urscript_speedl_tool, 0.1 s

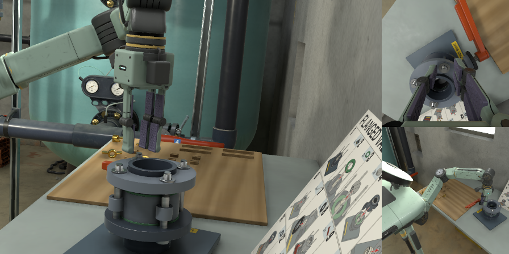R -68 203 838, 0 100 0, 74 0 68, 32. Base. Camera 376, 2 20 98, 100 -8 0

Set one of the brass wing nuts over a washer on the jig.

speedl(in_tool([0.174, 0.092, 0.037, 0.04, -0.09, 0.25]), a=5)
rq_move(116)
set_base([0.000, 0.000, 0.00])
